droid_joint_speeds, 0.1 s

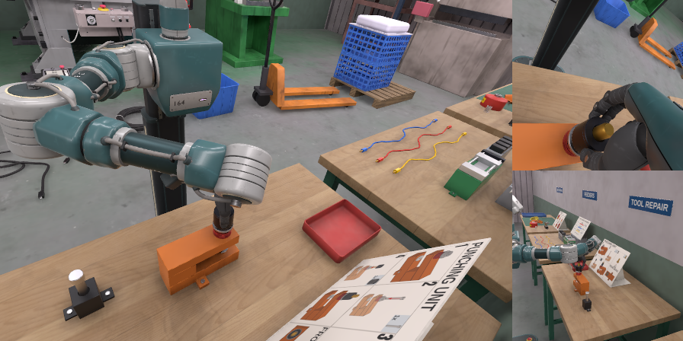R joints 97 33 -97 78 132 -98 -104, 499 -89 157, 0 0 -100, -87 49 0, 35, tips 16 23 124, 25 73 125, 6 74 125, -10 43 56, -22 42 51. Torso joints 643. Base. Camera 831 -311 593, -59 52 -61, 57 81 14

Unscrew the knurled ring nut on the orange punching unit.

[0.02, -0.06, 0.00, -0.05, -0.03, -0.14, -0.20, 0.79, 0.011, 0.045, -0.021, -0.007, -0.020, -0.008, 0.001, -0.025, -0.014, 0.000, 0.000, 0.000, 0.000, 0.000, 0.000, -0.003, 0.000, 0.000, 0.00]
